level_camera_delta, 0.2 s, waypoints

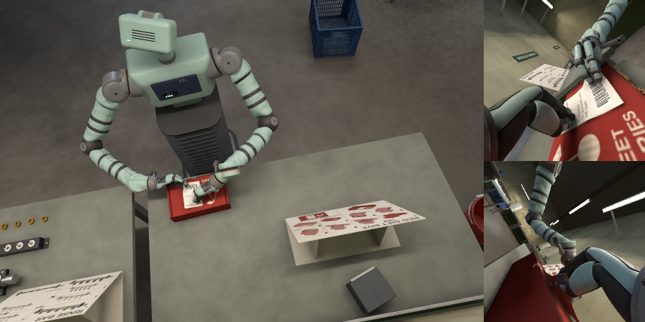R -352 1206 481, 79 60 -16, 62 -77 17, 0, tips 12 34 103, 17 42 104, 3 43 104. L -294 1214 417, -35 91 -23, 76 43 49, 0, tips 11 -37 101, 19 -39 105, 3 -42 105. Base. Camera 2096, -8 90 43, 100 9 0

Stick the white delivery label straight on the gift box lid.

R500500500t500509497i500492497m500497499 L500503500501500500500t500501501i501498501m500502499 B500500500
